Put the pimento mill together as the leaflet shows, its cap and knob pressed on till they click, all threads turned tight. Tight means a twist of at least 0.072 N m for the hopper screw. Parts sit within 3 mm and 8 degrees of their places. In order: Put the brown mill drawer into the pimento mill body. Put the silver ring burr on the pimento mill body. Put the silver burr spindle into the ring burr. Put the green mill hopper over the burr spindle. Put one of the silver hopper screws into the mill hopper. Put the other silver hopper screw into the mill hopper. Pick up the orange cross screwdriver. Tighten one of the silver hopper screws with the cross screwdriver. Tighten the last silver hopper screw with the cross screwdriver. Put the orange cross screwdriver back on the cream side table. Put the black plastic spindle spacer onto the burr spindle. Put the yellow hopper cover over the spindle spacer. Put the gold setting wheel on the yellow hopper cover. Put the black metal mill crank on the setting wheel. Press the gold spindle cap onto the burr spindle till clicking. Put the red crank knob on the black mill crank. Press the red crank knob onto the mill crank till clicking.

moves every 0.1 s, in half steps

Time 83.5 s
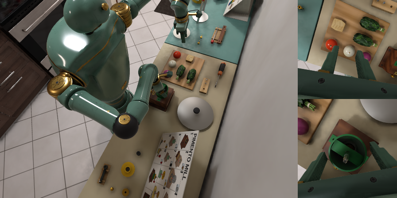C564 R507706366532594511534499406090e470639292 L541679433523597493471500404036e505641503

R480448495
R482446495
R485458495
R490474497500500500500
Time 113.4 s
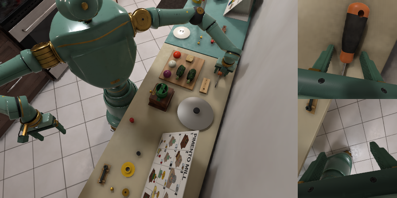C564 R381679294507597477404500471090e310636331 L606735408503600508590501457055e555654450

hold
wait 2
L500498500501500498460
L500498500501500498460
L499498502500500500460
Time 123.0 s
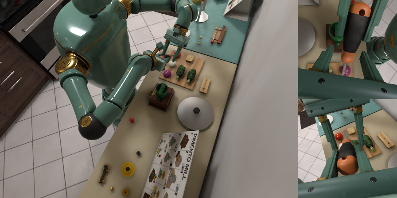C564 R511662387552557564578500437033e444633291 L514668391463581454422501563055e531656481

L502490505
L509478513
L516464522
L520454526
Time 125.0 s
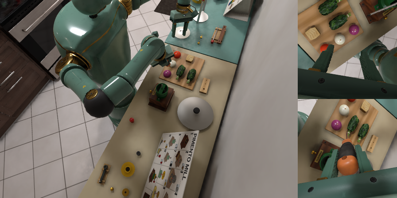C564 R512667383527590535587461532033e455614305 L532669432496596473409485461055e520645512

R501506489456430498500 L527530583517424493500
R499506488459428502500 L527530583513424491500
R499506488462428505500 L525528582510424489500
R500508491464428509500 L524524577508430488500
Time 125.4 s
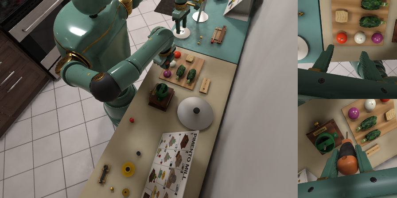C564 R512668380512598516556480580033e460607315 L538676450514598485445496417055e510645523

R500508491470436511500 L519518559505444489500
R500510491477448511500 L513514540504462493500
R500520496488470505500 L505506521502480496500
R501530498e509506509
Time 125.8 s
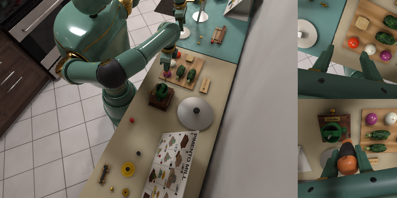C564 R512671379501600501523498597033e465605324 L541679459523597493473500404055e505645529

R498522499500498500500
R498506499
hold
hold
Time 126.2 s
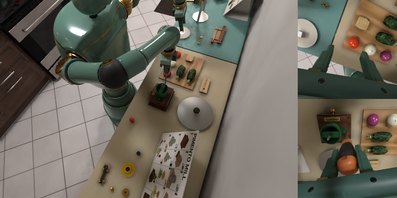C564 R512674379501600501522498598033e465606324 L541679459523597493473500404055e505645528

R498504495 L500500500
R496510491498500499500
R496512489
R496512489
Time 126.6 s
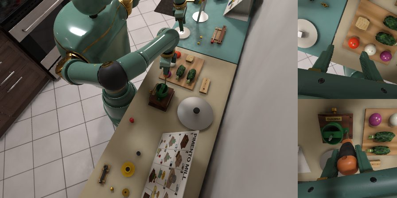C564 R512677377502600501522499598033e465606323 L541679459523597493473500404055e505645528

R496512494
R498514499
R499516502
R500514500500508500500
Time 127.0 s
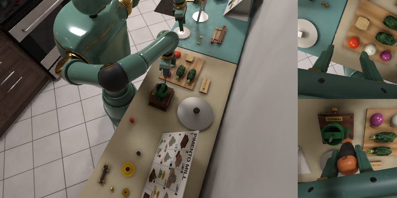C564 R511679377502600500523499597033e465608322 L541679459523597493473500404055e505645528

R498516499500548500500
R500516500500590500500
R500516500499610502500
R500516500500614500500
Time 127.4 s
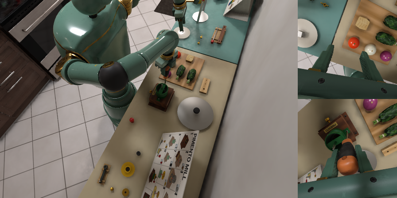C564 R511679377502600499577499563033e465607323 L541679459523597493473500404055e505645528

R498516499500614500500
R499516497500614500500
R501516498500616500500
R501516498500616500500
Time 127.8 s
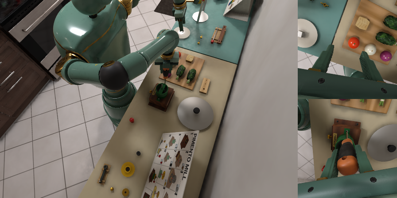C564 R511679377501600498598499483033e466607324 L541679459523597493473500404055e505645528

R500516500500614500500
R498516499500614500500
R499516497500616500500e502502501
R501516498500616500500
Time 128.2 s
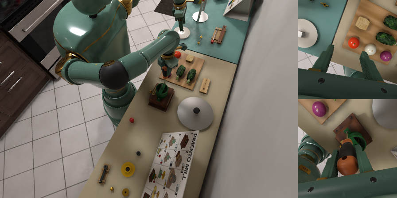C564 R511679377500600499551499414033e466607324 L541679459523597493473500404055e505645528

R500514500499614502500
R498514499498614499500
R498514499500614500500
R499514497500614500500
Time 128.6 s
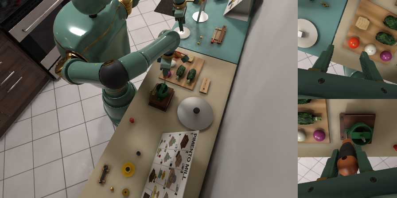C564 R511679377499600499469499405033e466607324 L541679459523597493473500404055e505645528

R501514498499616502500
R501514498499616502500
R498514499499614502500
R498514499500614500500
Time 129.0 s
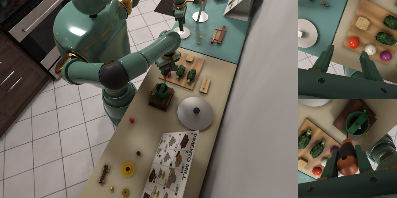C564 R512679377499600500408499461033e466607324 L541679459523597493473500404055e505645528

R498514499500616500500
R498514499499608502500e498498499
R498514499501566503500e501498503
R498514499499524502500e504504502
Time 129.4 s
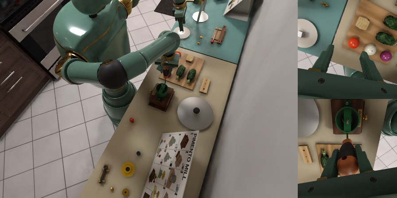C564 R512679377500600501402499521033e465606324 L541679459523597493473500404055e505645528

Re503506499
hold
R499512497
R498504499502500501500
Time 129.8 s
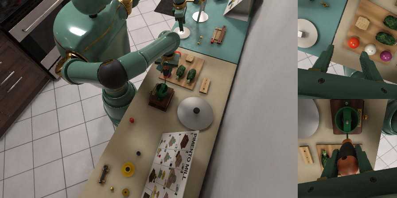C564 R512679377500600501402499522033e465606324 L541679459523597493473500404055e505645528

R498496499502492501500
R498492499500452500500
R497490501500410500500
R497494501500390500500
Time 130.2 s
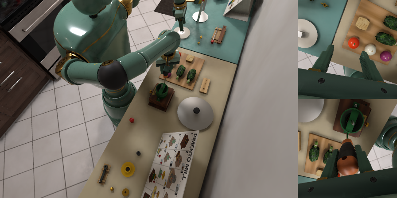C564 R511678377499600501403499477033e465606324 L541679459523597493473500404055e505645528

R499498502500388500500
R500500500500388500500
R500498500500386500500
R500498500500386500500
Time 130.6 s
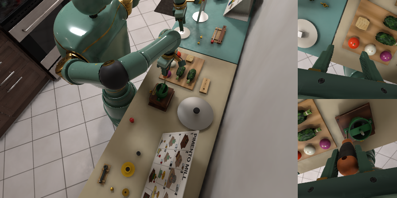C564 R511678377498600499454499411033e465607324 L541679459523597493473500404055e505645528

R498498499500386500500
R498500499502386501500
R500500500502386501500
R500500500500386500500
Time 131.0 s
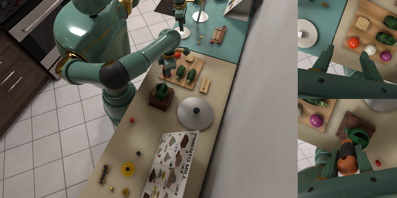C564 R512678376499600498537499407033e466607324 L541679459523597493473500404055e505645528

R497498501500386500500
R497498501502388501500
R500498500502388501500
R500500500500386500500
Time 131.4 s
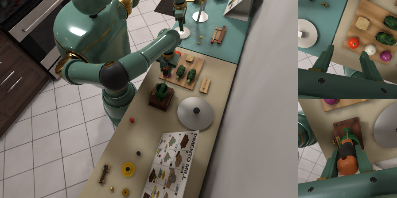C564 R511678377500600498594499467033e466607324 L541679459523597493473500404055e505645528

R498500499500386500500
R498500499502386501500
R498498499502386501500
R498498499500386500500
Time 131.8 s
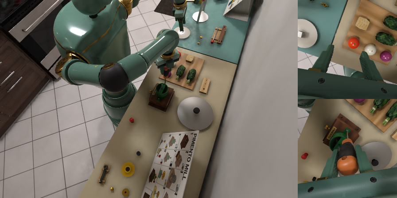C564 R511678376502600499587499550033e465608323 L541679459523597493473500404055e505645528

R499500502500386500500
R499500502500386500500
R500500500500394500500
R498506499500434500500
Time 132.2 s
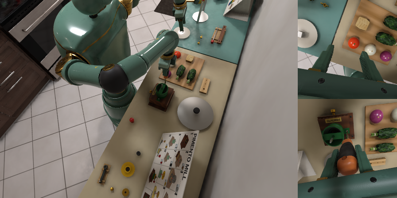C564 R511678377502600500526499597033e465608322 L541679459523597493473500404055e505645528

R498512499500486500500
R500508500500544500500e502498505
R500506500500590500500
R500506500500612500500
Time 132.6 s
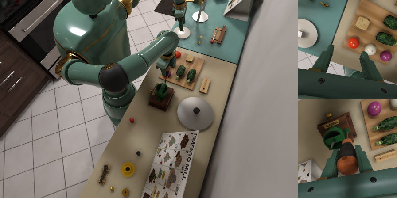C564 R511679377502600500562499579033e465608322 L541679459523597493473500404055e505645528

R500506500500616500500
R498506499500616500500
R498506499498614499500
R500506500498614499500
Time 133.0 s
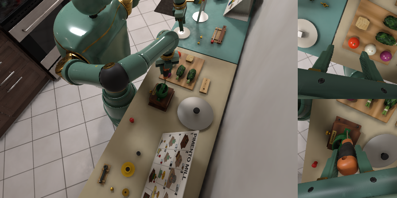C564 R511679377501600499600499505033e466608323 L541679459523597493473500404055e505645528

R500506500497616501500
R500506500500616500500
R498506499500616500500
R498506499498616499500
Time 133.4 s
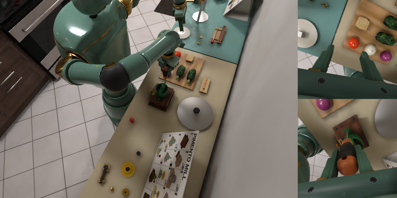C564 R511679377500600499569499428033e466609323 L541679459523597493473500404055e505645528

R498506499497616501500
R499506497499616502500e501498503
R499506497499616502500
R498506499499616502500
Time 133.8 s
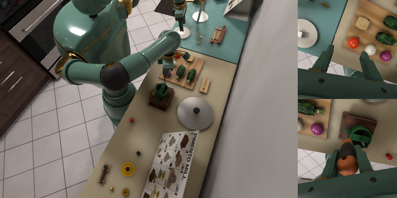C564 R512679377499600500491500400033e466608324 L541679459523597493473500404055e505645528

R498506499497616501500
R498506499497616501500
R498506499499616502500
R498506499499616502500
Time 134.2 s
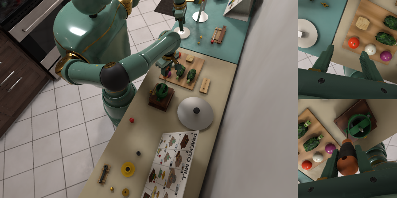C564 R512679377499600501419499442033e466608323 L541679459523597493473500404055e505645528

R498506499499616502500
R498506499500616500500
R498506499500608500500
R498506499499568502500
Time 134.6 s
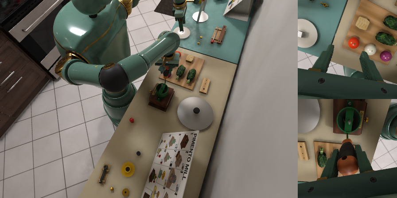C564 R512679377500600501401500517033e465608322 L541679459523597493473500404055e505645528

R498506499499526502500
hold
hold
R498500499
R497494501500494500500
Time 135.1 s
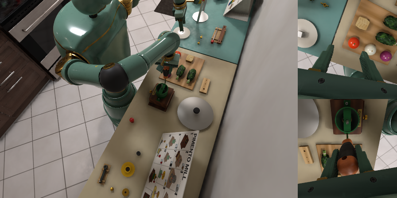C564 R512679376500600501402499522033e465608322 L541679459523597493473500404055e505645528

R497492501500454500500
R497492501500410500500
R500494500500390500500
R500498500500386500500
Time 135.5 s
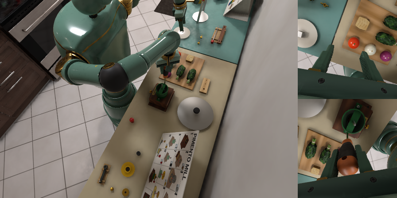C564 R511678377499600501406499467033e465608323 L541679459523597493473500404055e505645528

R499500502500386500500
R497498501500386500500
R498498499500386500500
R500498500502388501500
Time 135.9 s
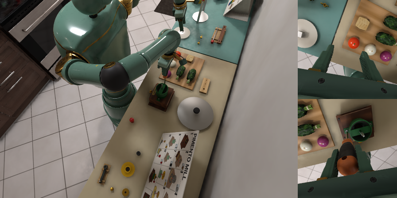C564 R511678377498600499464499407033e466608323 L541679459523597493473500404055e505645528

R500500500502388501500
R500500500500386500500
R498498499500386500500
R498498499500386500500
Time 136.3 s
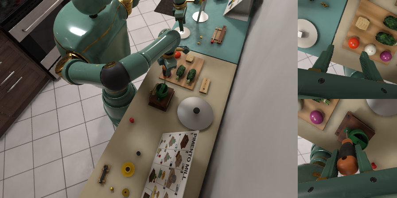C564 R511678377499600498546499411033e466608324 L541679459523597493473500404055e505645528

R498498499502386501500
R498498499502386501500
R498500499502388501500
R499500502500388500500
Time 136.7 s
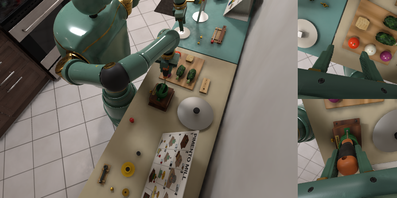C564 R511678376500600498597500477033e466608323 L541679459523597493473500404055e505645528

R499498502500386500500
R500498500500386500500
R498498499502386501500
R498500499502386501500
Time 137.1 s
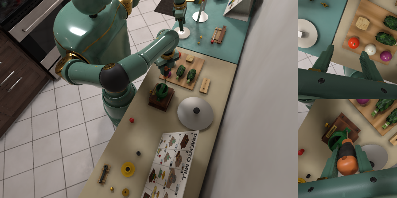C564 R511678377501600499581500558033e465608322 L541679459523597493473500404055e505645528

R500498500500386500500
R500500500500394500500
R500506500500434500500
R498512499500484500500
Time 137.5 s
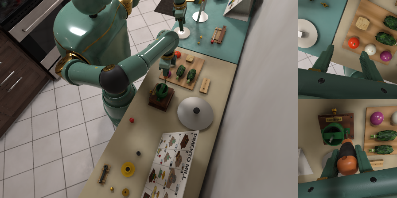C564 R511679376502600500523499597033e465609322 L541679459523597493473500404055e505645528

R498510499500544500500e501498503
R497506501500590500500
R497506501500610500500
R500506500499616502500
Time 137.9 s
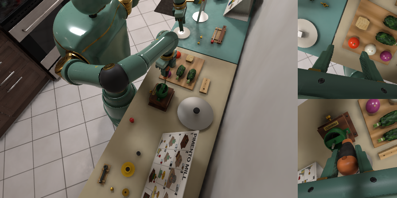C564 R511679377502600499570499572033e466609322 L541679459523597493473500404055e505645528

R500506500499616502500
R498506499500616500500
R498506499500616500500
R498506499500616500500
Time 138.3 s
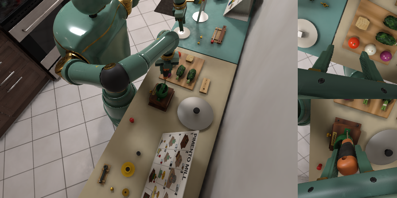C564 R511679377501600499600499494033e466609323 L541679459523597493473500404055e505645529

R498506499498616499500
R498506499498616499500
R500506500499616502500
R500506500499614502500
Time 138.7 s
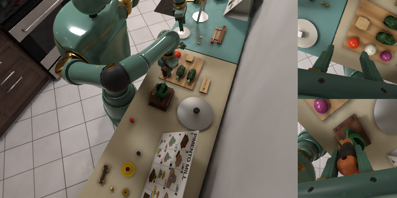C564 R511679377499600499561499420033e466609323 L541679459523597493473500404055e505645529

R498506499498614499500e500496504
R498506499498616499500
R498506499499616502500
R498506499499616502500
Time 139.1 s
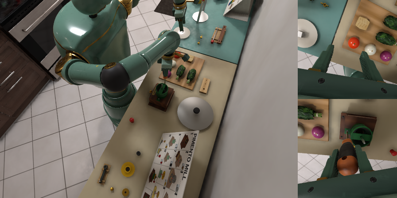C564 R511679377499600500480499402033e466609323 L541679459523597493473500404055e505645528

R498506499499616502500
R498506499499616502500
R498506499499616502500
R498506499499616502500
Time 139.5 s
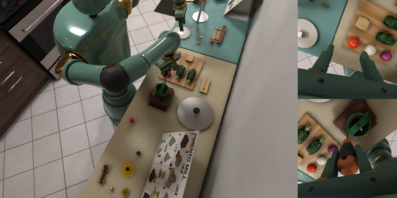C564 R512679377499600501413500451033e466609322 L541679459523597493473500404055e505645528

R498506499499616502500
R496506498500608500500
R496506498500568500500
R498506499499526502500
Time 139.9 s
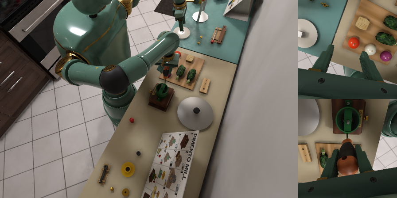C564 R511679377501600502402500519033e466609321 L541679459523597493473500404055e505645528

hold
hold
R498500499
R498494499500494500500
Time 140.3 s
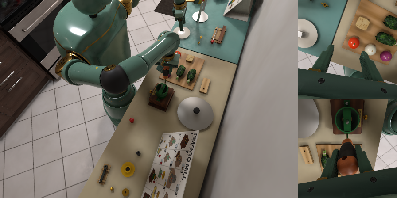C564 R512679377500600501402500522033e466609322 L541679459523597493473500404055e505645528

R498492499500454500500
R497492501500410500500
R497494501500390500500
R499498502500386500500
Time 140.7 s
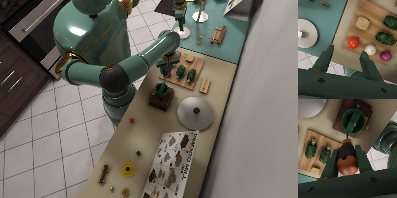C564 R511678377499600501406499467033e466609322 L541679459523597493473500404055e505645528

R500500500500386500500
R500500500500386500500
R498498499500386500500
R497498501500386500500
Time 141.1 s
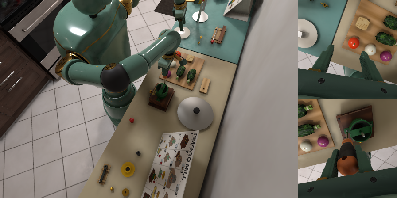C564 R511678377498600499464499407033e466609323 L541679459523597493473500404055e505645528

R497498501502388501500
R500498500502388501500
R500498500500386500500
R498500499500386500500
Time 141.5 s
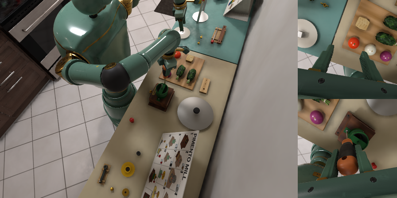C564 R511678377499600498546499411033e466609323 L541679459523597493473500404055e505645528

R498500499502386501500
R498498499502386501500
R500498500500386500500
R500498500500386500500
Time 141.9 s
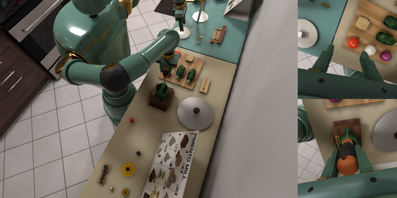C564 R511678376500600498597499477033e466609323 L541679459523597493473500404055e505645528

R497500501502386501500
R498498499502388501500
R500498500500388500500
R500498500500386500500
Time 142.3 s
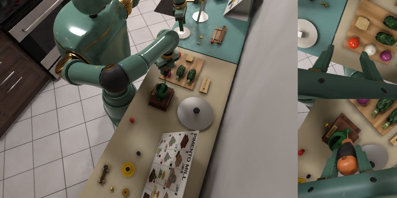C564 R511678376501600499581500558033e466609322 L541679459523597493473500404055e505645528

R499500502500386500500
R500500500502394501500
R498506499500434500500
R498512499500484500500
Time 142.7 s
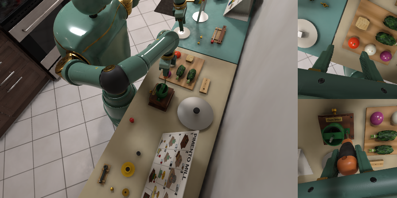C564 R511679376502600500524499597033e466609321 L541679459523597493473500404055e505645528

R498510499500544500500
R498506499500590500500e501494507
R498506499500610500500
R499506502499614502500
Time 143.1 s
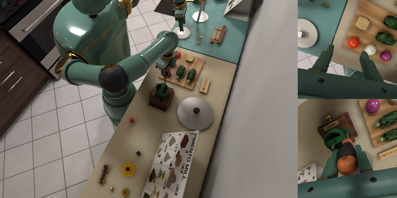C564 R511679376502600500570499572033e466609322 L541679459523597493473500404055e505645528

R499506502499616502500
R498506499500616500500
R498506499500616500500
R498506499500616500500
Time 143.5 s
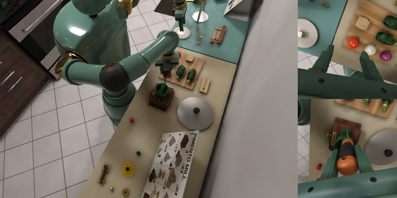C564 R511680377501600499600499494033e466609323 L541679459523597493473500404055e505645528

R498506499499616502500
R498506499499616502500
R498506499498616499500
R498506499498616499500
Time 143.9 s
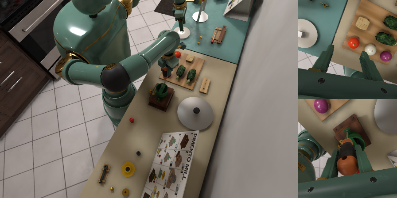C564 R511680377500600499561499421033e466609323 L541679459523597493473500404055e505645528

R498506499499616502500
R500506500499616502500
R498506499499616502500
R498506499499616502500
